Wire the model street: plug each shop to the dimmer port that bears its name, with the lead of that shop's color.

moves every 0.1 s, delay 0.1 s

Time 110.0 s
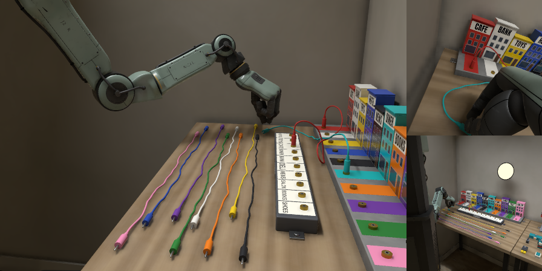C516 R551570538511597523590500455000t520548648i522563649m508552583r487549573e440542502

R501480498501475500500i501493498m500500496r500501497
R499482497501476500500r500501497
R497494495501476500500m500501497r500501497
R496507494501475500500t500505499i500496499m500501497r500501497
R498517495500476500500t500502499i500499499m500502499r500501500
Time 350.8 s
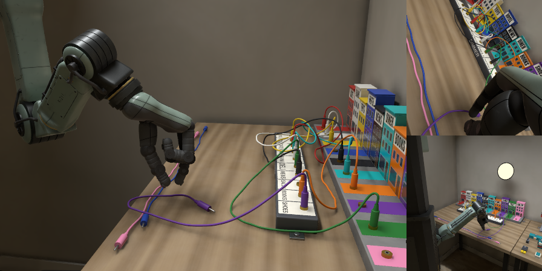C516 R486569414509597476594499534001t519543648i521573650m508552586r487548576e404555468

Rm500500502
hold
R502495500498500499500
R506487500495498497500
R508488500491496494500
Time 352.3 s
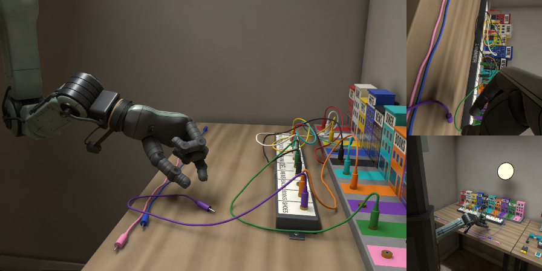C516 R497568412554557437579493561009t519536648i521576650m508552590r487548579e388556488

R506507499
R501501500499500500500
hold
hold
R500511500
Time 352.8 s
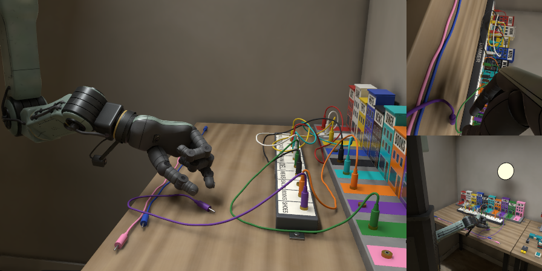C516 R499571412556552436578493563009t519536648i521576650m508552590r487548579e387555488

R500522500501500500500
R500522501
R500517500
R500510500
hold
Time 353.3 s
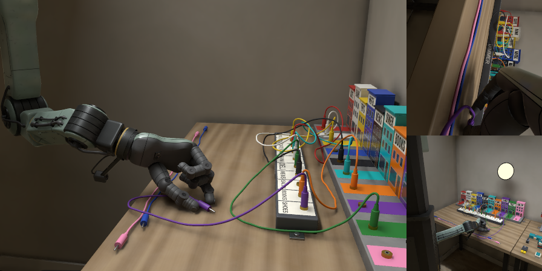C516 R499580412556553436578493563008t517537648i521576650m508552590r487548579e386555489

Rt503499501
Rt504499501
Rt503501501i500497500
Rt503504501i501494500
Rt503505500i501493500
Rt503507499i501492499
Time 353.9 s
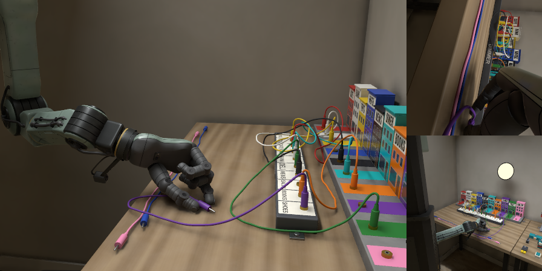C516 R499580412556552436578493563007t517538649i521576651m508552590r487548579e386555489

Rt502507499i501490499
Ri501490499
Rt502504500i502489499
Rt502502499i502491497
Rt502508497i502486495m500500497r500501498
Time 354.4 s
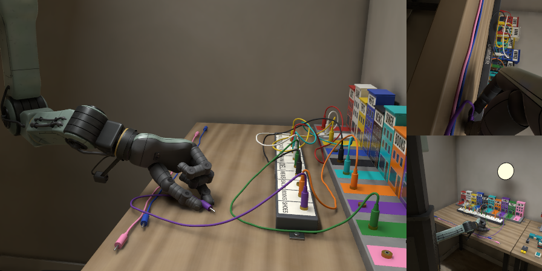C516 R499580412557552436578492563000t518544649i521571652m508552590r487548579e386555489

Rt503513495i503480492m500500496r500500496
R499503500t503514495
R500495499i503480493m500500496r500500497
R501486499501501501500m500500496r500500497
R505473498507505500500t502512497i503484495r500500497
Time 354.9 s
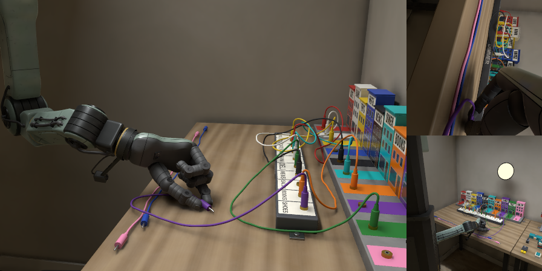C516 R499579412556553437578493563000t519544648i521569651m508553585r487548575e386555489

R508466498514509499500t501507498i502490497m500500496r500501497
R513465496517512499500i501491497r500501497
R517469495517513499500m500500496r500501497
R520473494518513499500r500501497
R524475494519514498500i501492498m500501497
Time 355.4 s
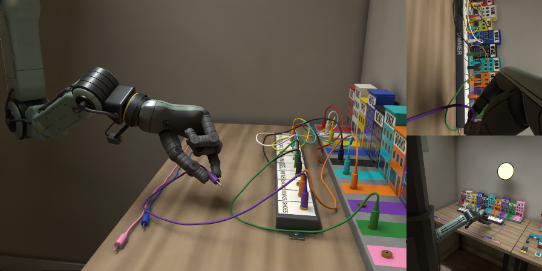C516 R504563410546567442587478545000t518543648i521568651m508553579r487549570e393556482

R527478493520514498500t501509498i501491498r500502499
R528482492520514498500t501508498i501492498
R528485491520515498500t502510498i502490497
R528487491520515498500t502509498
R529488491521514498500t502511497i502489496r500500499
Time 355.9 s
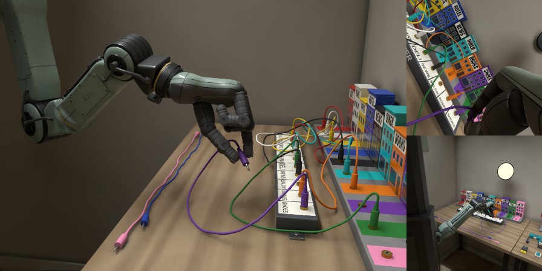C516 R519553406535584460593465508000t518543649i521568651m508554576r487552568e410554468

R529490491520514498500t502512496i502488496
R528491491520514498500t502514495i502486495m500500499
R528492491520515498500t502515495i502485495
R529493490520515498500t502516495i502483494
R529494491520514498500
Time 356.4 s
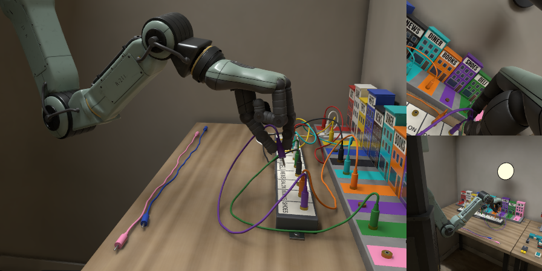C516 R534548402531594486589466468000t519543648i522568651m508554576r487552567e427547457

R529496490519514498500
R530498490519515498500t502515495
R531502491520515498500
R531509491520514498500
R529518491520515498500
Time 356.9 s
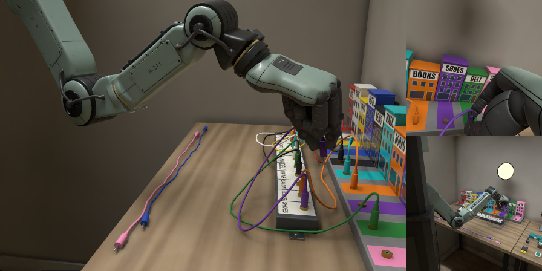C516 R552546398534593515574483435000t518543648i521568651m508554576r487552567e442537448

R526526492519515498500
R519531495514511499500
R510534498507505499500
R504526499
R500513500
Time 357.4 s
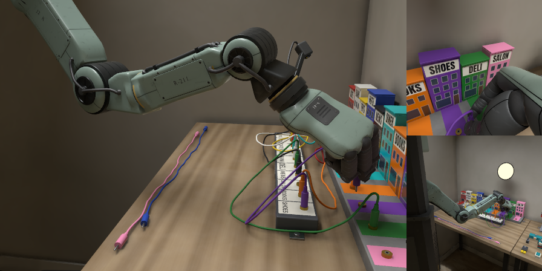C516 R564560395541585534558504419000t518543648i521568651m508554576r487552567e449531444

hold
Rt502511497i502488496
Rt502507498i502492498
R505499504499501503500t502508498
R514498510497501507500m500500501
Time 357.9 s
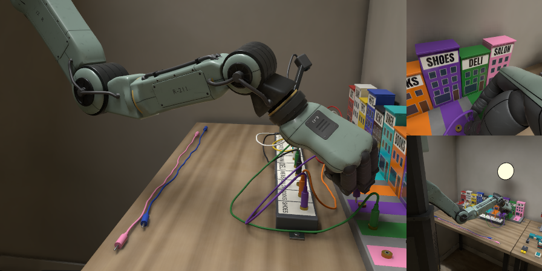C516 R564564395542585533558503419000t518543649i522569651m508554576r487552567e449532445

R515499512496500507500i501490497
R508502507498500504500t501509497
R502504503t501508497i500491497r500500501
R500504500
R500505500t502508498
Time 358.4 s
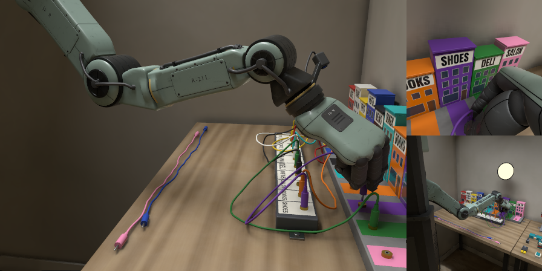C516 R569564398534589530557505418000t518543648i522569651m508554577r487552568e455528446

R500505500
R500503501
hold
R500501500
R500501500
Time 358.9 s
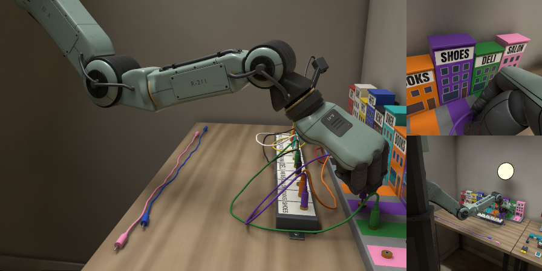C516 R569566398535589530557505418000t519542649i521568651m508554577r487552568e455528446

hold
hold
R500502501499500499500t502513496i502488496
R500505501497500498500t501515495i502487495
R500507501t502518494i503484494
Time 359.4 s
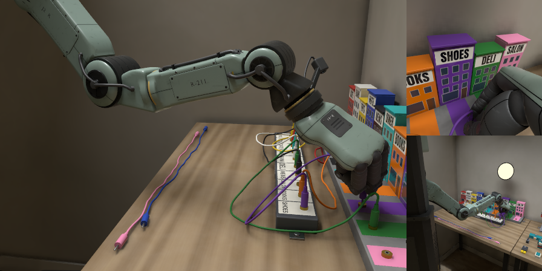C516 R569566398535589529557504418000t519543649i522568651m508554577r487552568e454528446

R500509501t502520493i503481493m500500499r500500499
R500508501t503522492i504478492
Rt503524490i504476490
Rt503527489i505473488
Rt503528489i505472488
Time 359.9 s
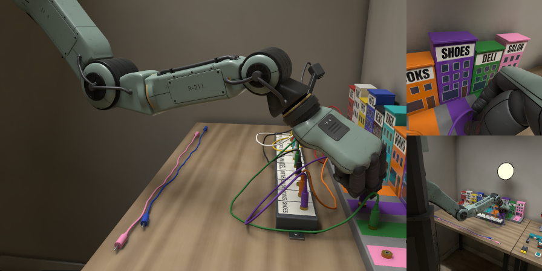C516 R569568398537589527557502418000t519544648i521568651m508554576r487552567e453529447

Rt503526490i505473489
R500504500t502513496i502487496
R500501500t500499500i499500500
R500500500i499500500
Rt500499500i499500500
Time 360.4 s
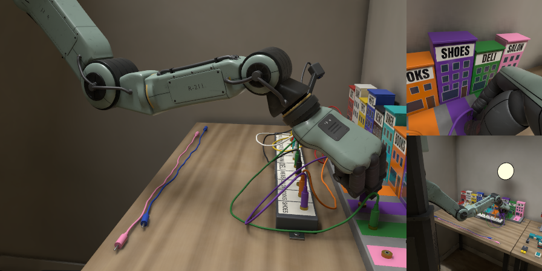C516 R569568398536589527557502418000t519544648i522569651m508554576r487552567e453529447

R501500501498500499500i500500499
R502499501496500497500t500499500i500501499
R502499501496500497500t500495500i499505499m500500502r500499501
Rt501494500i499506499m500499506r500498506
Ri499504500m500499505
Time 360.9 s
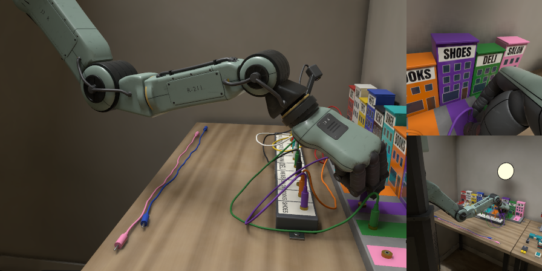C516 R570568399539589524557497418003t518540648i521571650m508554576r487551568e452531449

Rt501499500i500501500m500499508r500499507
Rm500499508r500499508
R500499500t500504501i500496500m500500508r500499506
R500498500t500504500i501494500
Rt500505500i501494500
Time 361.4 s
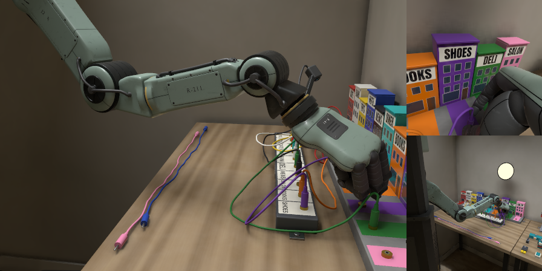C516 R570568399539589523557497418007t519537649i521575650m508552588r487549579e452531449

Rt500505500i501494500
Ri500494500
Rt501506498i501493498m500500499
R500501500t502517494i503482493m500500496r500500497
Rt503527490i505473488r500500496
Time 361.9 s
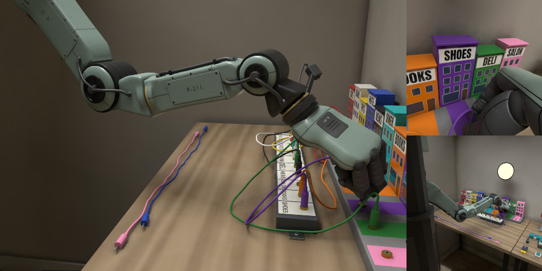C516 R570567398539589523557496418000t519541649i521568651m508553590r487548580e452531449

R499501500t503530489i505471487m500500496
Rt503529489m500500496r500500497
R499502500m500500496r500500497
R500503500m500500496r500500497
Rm500500496r500501497
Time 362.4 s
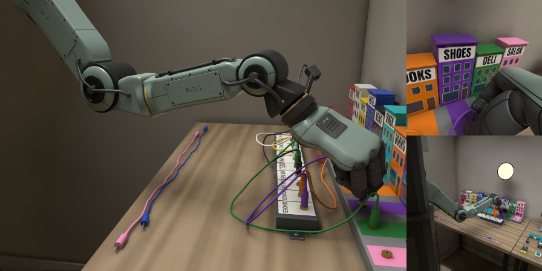C516 R570567398539589523557496418000t519543649i523567651m508553583r487549574e452531449

Rm500500496r500501497
hold
Rm500501497r500501497
hold
R500505500
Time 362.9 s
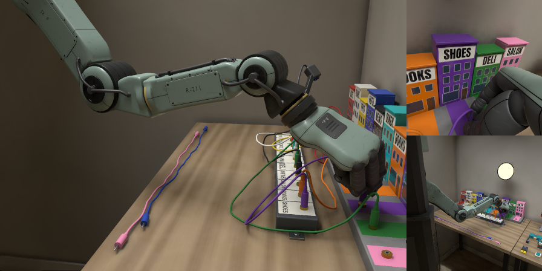C516 R570567398539589523557496418000t519543649i524567651m508553578r487550570e452531449

R500508500r500501498
R500511501
R500514501
R500516501
R499518501
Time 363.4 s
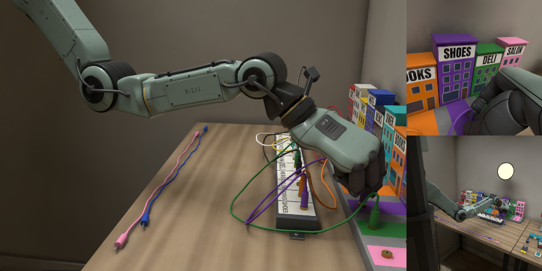C516 R570568398540589523557496418000t520543649i524567651m508554576r487551567e452531449

R500515500
R500516500
hold
hold
R500510501
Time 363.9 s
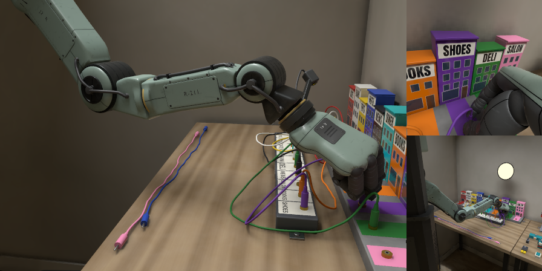C516 R570569398541588523557495418000t520542649i524566650m508554576r487551567e452531449

R501505501
R501504501
hold
hold
R500502500t502515495i501485494
R499499499t501500500i500499500
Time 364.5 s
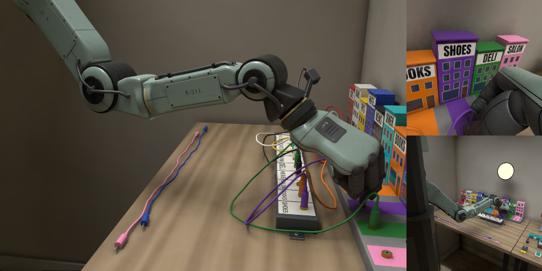C516 R570569398540589523557496418000t519543649i524566650m508554576r487551567e452531449

R493492497t500499500i500501500
R485484494498499501500
R476474493492496503500t500499500i500500499
R469471495486492506500t500497500i499504500m500499504r500499504
R464474498483491509500t500494500i498508500m500499508r500497507
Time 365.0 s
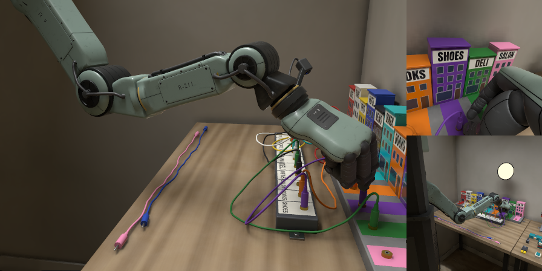C516 R563562396537591519559493420000t519541649i523567650m508554576r487551567e449534449

R460480501481490510500i498508500m500498509r500497508
R458487504481490510500t500498500m500500506r500499507
R458493505481490510500i499502500m500501504r500500505
R459497504481490510500m500500503r500500504
R459500504480490510500m500500503
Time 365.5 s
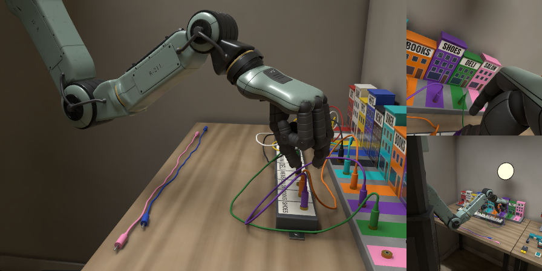C516 R541552396519598490575479437009t519536649i521576650m508552586r487548577e438542455

R460502505480490510500
R460504505481490511500
R460506504481490511500
R460507504481490510500
R459508504480490510500
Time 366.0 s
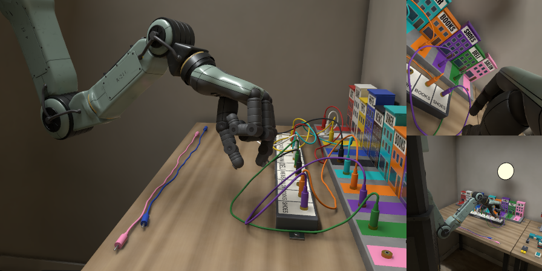C516 R518553397507590457589475462008t519537649i521576650m508552589r487548579e420551466

R458509504480490510500
R457511504481490510500
R455513504481491509500
R454517503481491509500
R455521503482491509500
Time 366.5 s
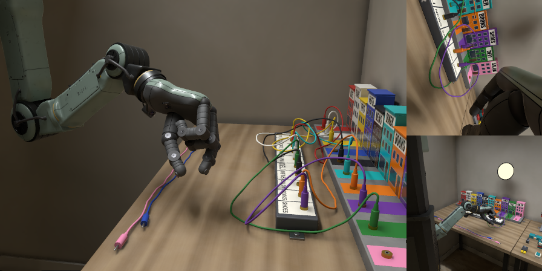C516 R494558398503569428598483488008t519537649i521576650m508552589r487548579e394556480

R462529502487494507500
R471534501492497504500
R485525501
R496509500499499500500
R500501500
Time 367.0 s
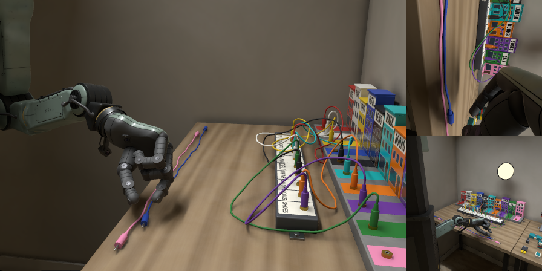C516 R476571399505553415600493501008t519537649i521576650m508552589r487548579e374553495

hold
R500501500
R500507500501500501500
R500514500
R500515501
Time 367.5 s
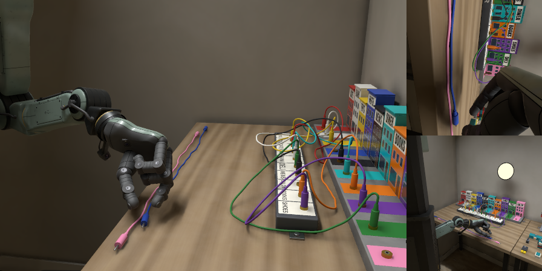C516 R476573399505553415600493502008t519537649i521576650m508552589r487548579e374553496

R500512501
R506507501
R513503501
R516500500
R515500500
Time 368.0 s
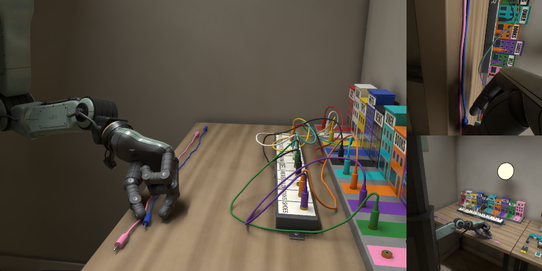C516 R479578399505553415600493502009t519537649i521576650m508552589r487548579e375553494

R508502501
R500504500
R497506500
R498506500
R499505500
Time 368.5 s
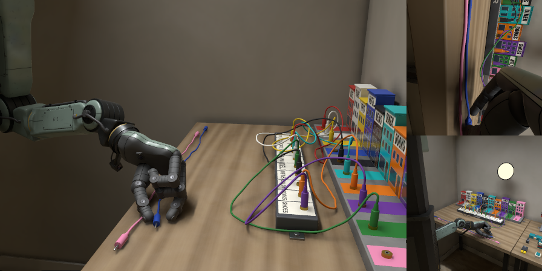C516 R482579400505553415600493502008t518537649i521576650m508552589r487548579e377554492

R500504500t503499500
hold
Rt504499500
Rt505499501
Rt504500501i500498500
